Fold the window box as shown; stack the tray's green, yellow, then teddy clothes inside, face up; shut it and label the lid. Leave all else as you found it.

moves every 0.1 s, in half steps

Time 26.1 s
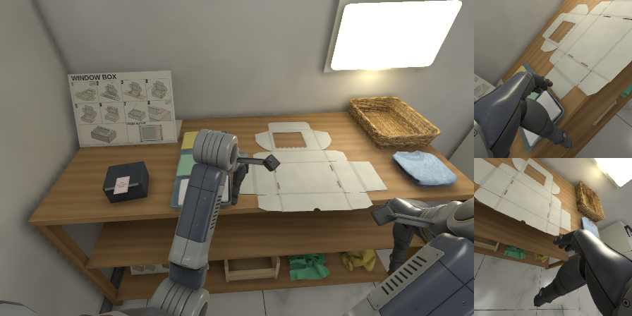C541 R574610313500600500524500597096t515488623i521606624m504606625r487607622l472604602e516604260 L498617359500600500476500403096t515512623i521394624m504394625r487393622l472396602e470621285

R501500498 L501498498
B502498502
B507492506
B515483511
B522475517
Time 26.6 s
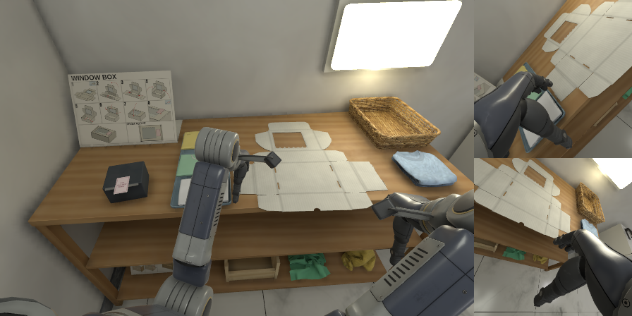C541 R576610317501600500522500598096t515488623i521606624m504606625r487607622l472604602e519604262 L500617362501600500478500402096t515512623i521394624m504394625r487393622l472396602e473621286

B529468522
B535462527
R501498498 B539457530
B542454532
B544452534
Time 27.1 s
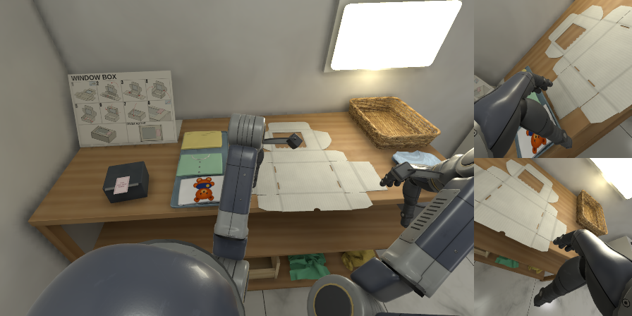C541 R591610340500600500511500599096t515488623i521606624m504606625r487607622l472604602e539604278 L511617376500600500489500401096t515512623i521394624m504394625r487393622l472396602e490621297

B545451535
B545452534
B543454532
B539458530
B534462527
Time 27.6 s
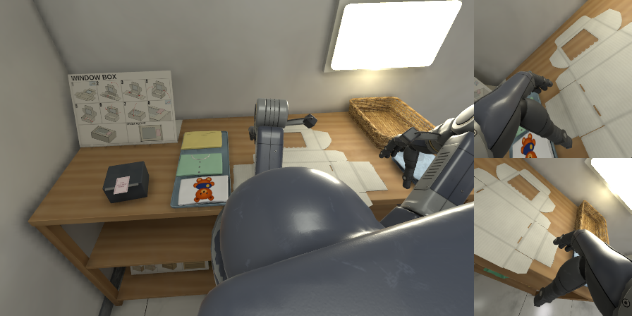C541 R605610368500600500499500600096t515488623i521606624m504606625r487607622l472604602e560604299 L521618393500600500501500400096t515512623i521394624m504394625r487393622l472396602e510621312

B529468523
B523475518
B515483512
B508491506
hold
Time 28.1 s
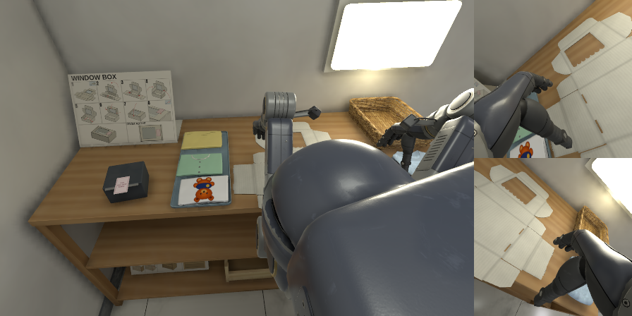C541 R609610379500600500494500600096t515488623i521606624m504606625r487607622l472604602e570604310 L524617400500600500506500400096t515512623i521394624m504394625r487393622l472396602e518621320

hold
hold
hold
hold
hold
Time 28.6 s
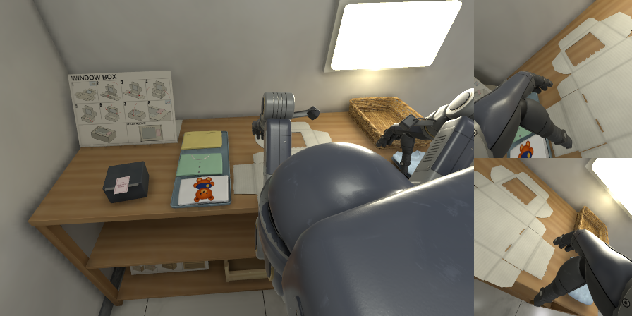C541 R609610378500600500494500600096t515488623i521606624m504606625r487607622l472604602e569604310 L523618400500600500506500400096t515512623i521394624m504394625r487393622l472396602e518621320

hold
hold
R539496509519484505500 L492472485491512494500
R579492522539468510500 L484448475483522487500
R599486531546462513500 L480436476478524488500
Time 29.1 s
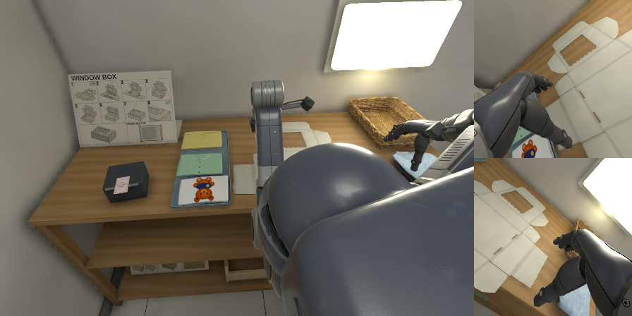C541 R619609382494598517479482596096t515488623i521606624m504606625r487607622l472604602e574605317 L521610396506599491496492400096t515512623i521394624m504394625r487393622l472396602e517618325

R595484532544464514500e573486607 L484436481479522494500e472448559
R567482527528474510500 L489442493490516499500e428450543
R536478518513484506500 L491466494493508502500e380456515
R517476513505488504500 L487488486489502503500e394462502
R515478514503488503500 L489490489489502501500e443470505
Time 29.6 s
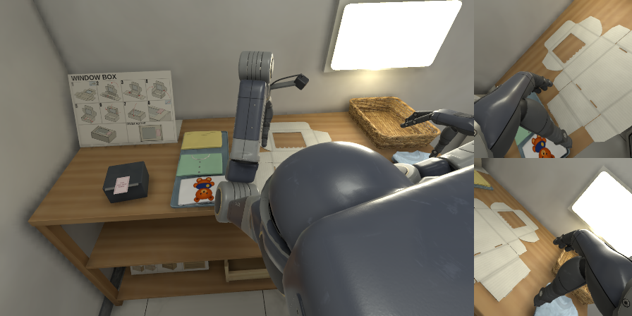C541 R632604389482593532462463585096t515488623i521606624m504606625r487607622l472604602e589600337 L518600393503598479486480403096t515512623i521394624m504394625r487393622l472396602e497605334

R521480516503490503500 L495484495493504502500e468470510
R528478520506490502500e563528511 L499480498493506502500e464466511
R519476515502490501500e597574485 L497480495493504502500e456460509
R501478502490494497500e605578471 L499480489493502504500e452454508
R488474499483498495500e605558471 L500478485492500508500e453448506
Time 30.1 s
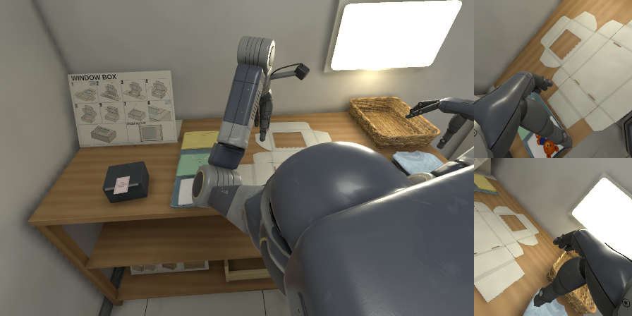C541 R635597393480594528455466583096t515488623i521606624m504606625r487607622l472604602e608610339 L517595392499596472483472405096t515512623i521394624m504394625r487393622l472396602e486596336

R482472497483500493500e608538477 L498480483490498508500e455444504
R484474498481500493500e610520484 L498482485490498508500e462444504
R484474500481498493500e612500491 L500480485490500508500e467444506
R482472497481498493500e615484496 L500480485490500506500e474446505
R481472493478500490500e616466500 L497480487490500506500e477450502
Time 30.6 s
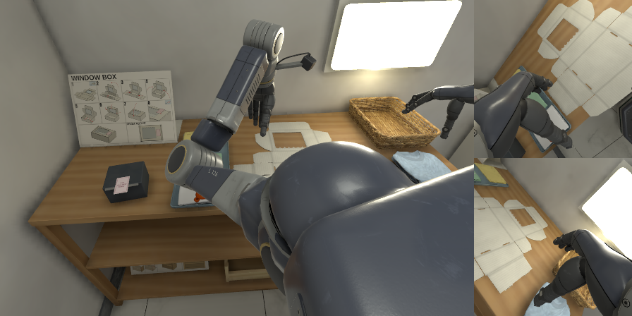C541 R631590392488599510453486587096t515488623i521606624m504606625r487607622l472604602e638613335 L516590388493592463486462408096t515512623i521394624m504394625r487393622l472396602e475581337

R480472490476502487500e614446506 L495480488492500506500e481452503
R478472490477502485500e605430512 L493480488492500506500e483454502
R475468487474502482500e597408518 L491482487493500504500e485458500
R465460482465502476500e594364530 L484478491495500505500e489464495
R458460480456504470500e573332536 L477482500501502502500e482470489
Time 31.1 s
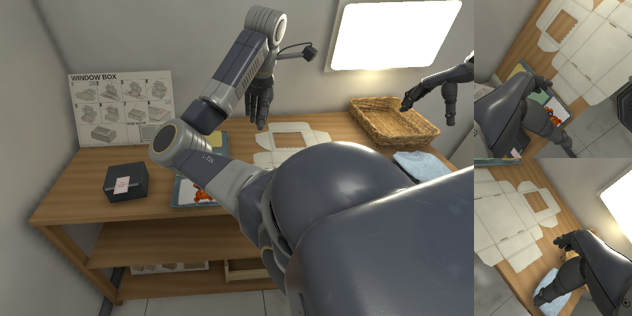C541 R624582388507598481455520587096t515488623i521606624m504606625r487607622l472604602e667589340 L513585385488590457488456411096t515512623i521394624m504394625r487393622l472396602e471569337

R451472489459510468500e528340541 L472504519516506494500e468486473
R448492507472514474500e497376534 L471524538528508487500e458504457
R459530537503516497500e512438501 L471536546533508484500e466530458
R479564561531518517500e533516470 L474536549533508484500
R496580569545516527500e530578458 L478536550533506484500
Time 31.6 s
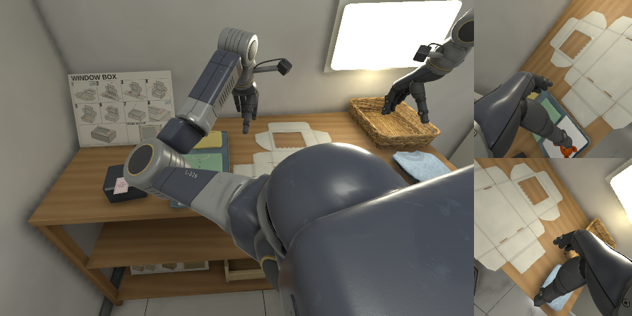C541 R615588397510597477470525592096t515488623i521606624m504606625r487607622l472604602e673565343 L506593398497598482478482404096t515512623i521394624m504394625r487393622l472396602e462573327

R499574564547514527500e516608455 L482532545531506486500
R500542537530508519500e504578470 L487520524519504491500
R497512512
L499500498
L501498498502500501500
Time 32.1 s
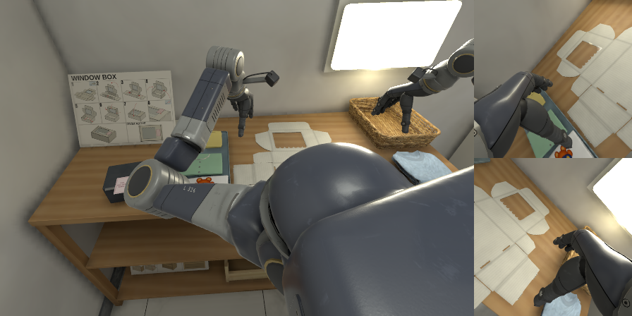C541 R614596404498600493473506596096t515488623i521606624m504606625r487607622l472604602e676580337 L504596403502600494475495403096t515512623i521394624m504394625r487393622l472396602e461581322

R501498498502500501500
hold
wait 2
R501498496 L501498496
hold
hold
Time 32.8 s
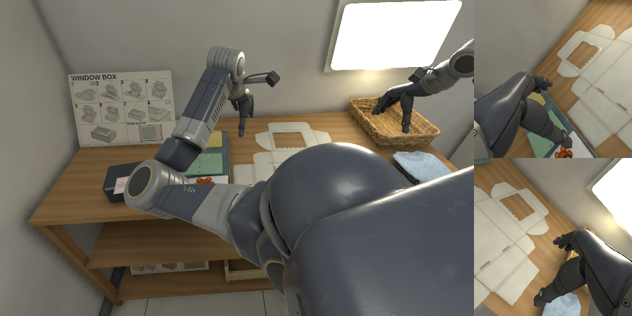C541 R614596404498600494473505596096t515488623i521606624m504606625r487607622l472604602e676580337 L504596403502600494475495403096t515512623i521394624m504394625r487393622l472396602e461581322

hold
R501504498 L501504498
R501516498e500514500 L501514498e501514502
R501530498e499530502 L501530498e501530502
R501542498e498544501 L501542498e501542502
R501550498e498550499 L501550498e502548501
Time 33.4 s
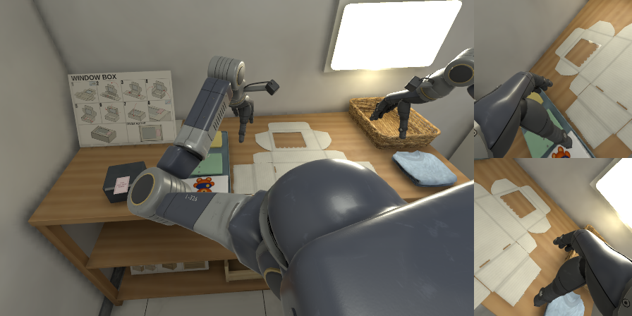C541 R614603404498600494473505596096t515488623i521606624m504606625r487607622l472604602e676586336 L504603403502600494475495403096t515512623i521394624m504394625r487393622l472396602e461587322

R501552498e498550499 L501552498e502550499
R501544498e498544501 L499544498e502546501
R501540498e498540501 L499540498e501542502
R501538498e499540502 L501538496e501540502
R501540498e498542501 L501540498e501540502
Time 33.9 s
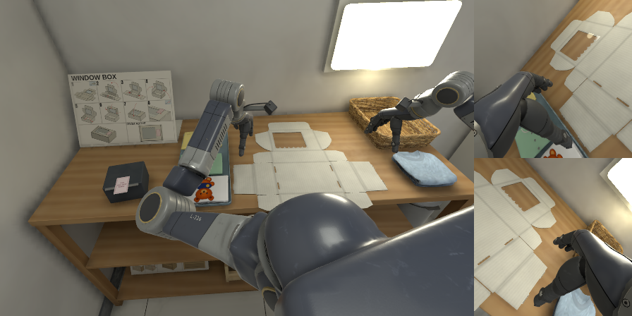C541 R614616404498600494473505596096t515488623i521606624m504606625r487607622l472604602e676598336 L504616403502600494475495403096t515512623i521394624m504394625r487393622l472396602e461599321

R501536498e498538501 L501536498e501538502
R499534498e499536502 L501534498e501536502
R499530498e499534504 L501530498e501534504
R501520496e498526506 L501520498e500526506
R501506498
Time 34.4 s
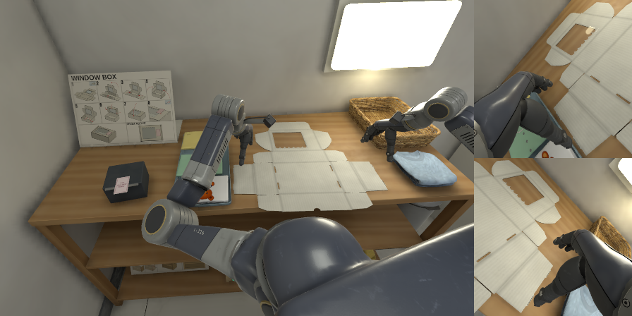C541 R614624404498600494473505596096t515488623i521606624m504606625r487607622l472604602e676608336 L504624403502600494475495403096t515512623i521394624m504394625r487393622l472396602e461609322

hold
hold
hold
hold
R495536509498504493500 L506536508496496505500
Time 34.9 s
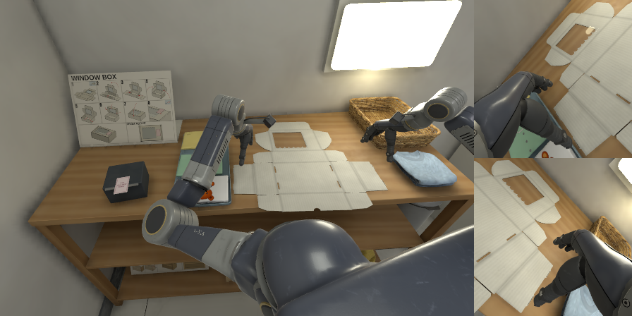C541 R614625404499600494474505596096t515488623i521606624m504606625r487607622l472604602e676608337 L504625403502600494476495403096t515512623i521394624m504394625r487393622l472396602e461609322

R490570520494508486500 L512570518492490512500
R487584525492510483500 L515584523491488516500
R487580524494508486500e471510521 L515580523492490514500e523512521
R491560512496506491500 L509560511495494509500e514510510
R496538501499502496500 L504540499
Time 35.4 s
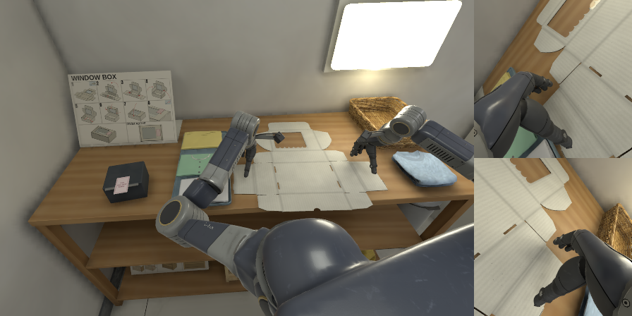C541 R612645410510599488481514597096t515488623i521606624m504606625r487607622l472604602e669611341 L507645408491599487485486402096t515512623i521394624m504394625r487393622l472396602e466613326

R499528496 L502528494
R500526492 L502524492
R504516478 L506516477
R506506462 L510506457
R509502453500498500500 L511502445500498500500
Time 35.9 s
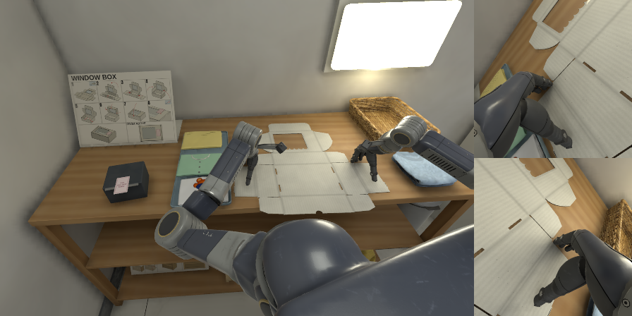C541 R613649404510599489481513597096t515488623i521606624m504609625r487607622l472604602e671616337 L508649402491599488485487402096t515512623i521394624m504392625r487393622l472396602e465618322

R509502451m500497501 L513502444
R509502451498498501500e519508474 L512502447498498501500m501503501e489508478
R509502453m500497501 L512502447
R509502453496498499500 L513502445496498499500
R508502455m501496501 L512502449m500503501
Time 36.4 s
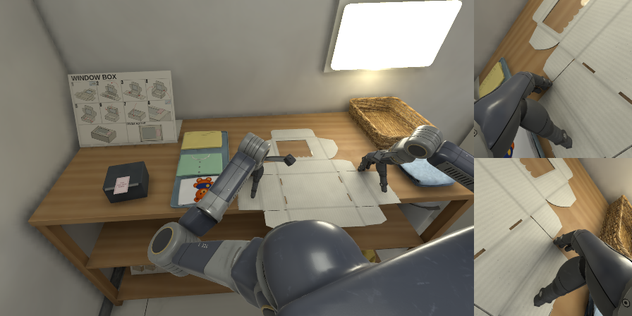C541 R615649392510599489479513597096t515488623i521606624m504608625r487607622l472604602e676619330 L512649388492599488487487402096t515512623i521394624m504392625r487393622l472396602e463622315

R506502471498498499500 L507502467
R503496488m501495501 L502496486m500504501
R502468499 L501468498
R501440502m500499500 L499442504m500502500e493462527
R500452500m499502500 L498452501m500499499
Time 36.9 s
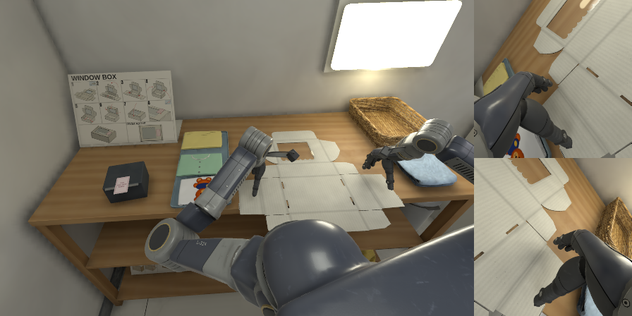C541 R616641391510599489479513597096t515488623i521606624m505604626r487607622l472604602e677617330 L512641386492599487487486402096t515512623i521394624m504396626r487393622l472396602e462619315

Lm500498499
hold
hold
Rm500501499 Lm500499500
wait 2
L498500499
hold
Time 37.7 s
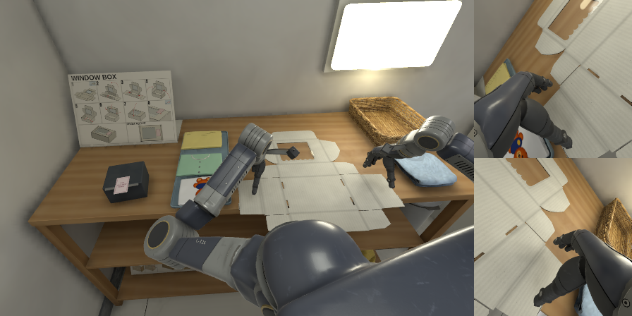C541 R616641390510599488479514597096t515488623i521606624m504607625r487607622l472604602e677615331 L512641386492599487487486402096t515512623i521394624m504394625r487393622l472396602e461617316

hold
L501498498
Rt513505501i501507497m500509498r499509497l498504497
Rt516510502i502505498m501513497r498513495l497504498
Rt515523503i503505498m501513496r497513495l495503498
Rt510528502i502505498m501513495r498512494l496503498
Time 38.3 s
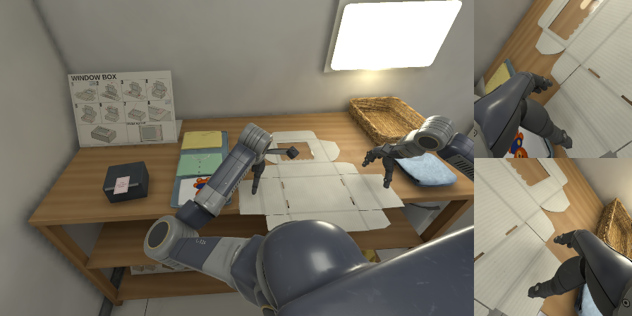C541 R616641390510599488479514597096t530499625i523610623m504619622r486619617l469607600e677615331 L512641386492599487487486402096t515512623i521394624m504394625r487393622l472396602e461617316

Rt508528500i501505497m500513494r498512493l497503497
Rt507526498i500505498m500513494r499512492l499504497
Rt507517497i500505497m500512493r499511492l499505496
Rt506510497m500510494r499511491l498506495
Rt505503498i501505497m500507495r499510490l498505496
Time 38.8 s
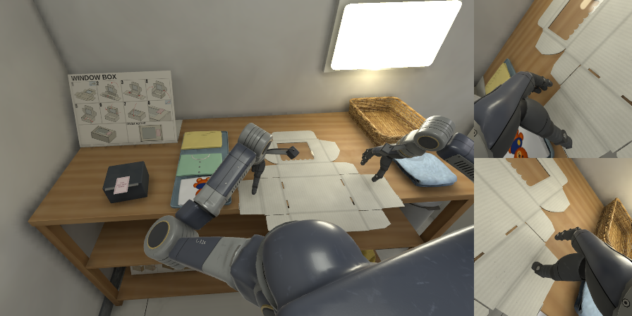C541 R616641390510599488479514597078t542534624i524617619m505638612r483638605l465614595e677615331 L512641386492599487487486402096t515512623i521394624m504394625r487393622l472396602e461617316

Rt504500499i501508495m500505497r499507492l498505495
Rt503499500i501508495m500504498l499504496
Rt503497500i501508495l499503497
Rt505497499i501508494m500503498
R495500496502500501500t510500497m500504498l498503496 L504496501502500501500t500496501i500504501m500505500r500504500l500503502
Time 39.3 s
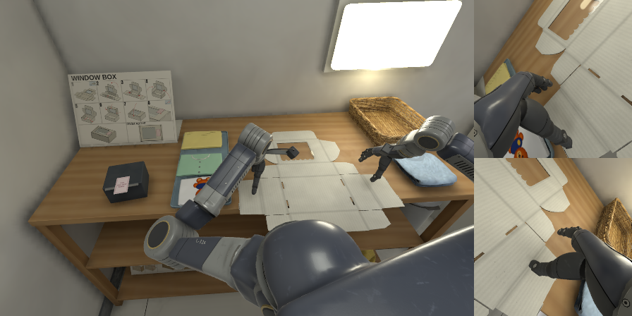C541 R616641390510599488479514597089t548532623i525629612m505645608r482645597l463620590e677615331 L512641386492599487487486402096t515512623i521394624m504394625r487393622l472396602e461617316

R465508484511494505500t513504495i500504496m500504498l499503496e497514495 L518476519505508497500t500489501i500512501m500513500r500512500l500509505
R433518471520488512500t514506493i501506494m500504497l499503496e491532487 L535454539508516492500t500492501i500513501m500513500r500512500
R420522466525486513500t514506492i501507493m500505495e484546481 L543444547511518491500t500494500i500505500m500505500r500505500l500503502
R418524465527486514500t514506491i501508492l499503496e481550478 L543444547511516491500t500495500i500503500m500503500r500504500l501503501
R418524465527486514500t513505490i501507492l499503496e479550480 L536448551510514492500t500492501i500503500m500502500
